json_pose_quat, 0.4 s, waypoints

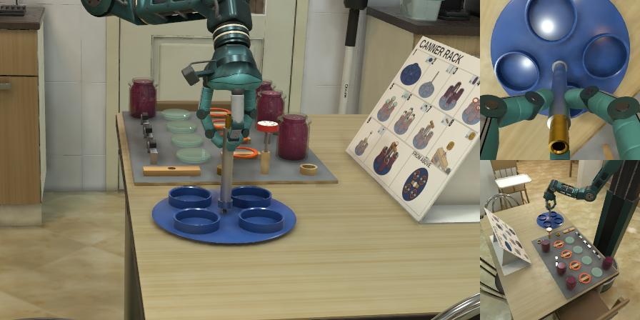R 291 -396 138, 0 0 -100, 13 99 0, 11, tips 0 -15 151, 12 7 151, -11 6 151. Base. Camera -175 -1592 509, 36 88 -30, 93 -36 5
{"arm": {"position": [0.291, -0.396, 0.138], "rotation": [0.001, 0.063, 0.998, 0.000], "gripper": 0.011, "thumb": [0.000, -0.015, 0.151], "index": [0.012, 0.007, 0.151], "middle": [-0.011, 0.006, 0.151]}, "base": [0.000, 0.000, 0.000]}

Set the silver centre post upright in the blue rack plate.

{"arm": {"position": [0.294, -0.395, 0.133], "rotation": [-0.002, 0.068, 0.998, 0.000], "gripper": 0.019, "thumb": [0.001, 0.008, 0.137], "index": [-0.020, -0.013, 0.124], "middle": [0.019, -0.010, 0.127]}}
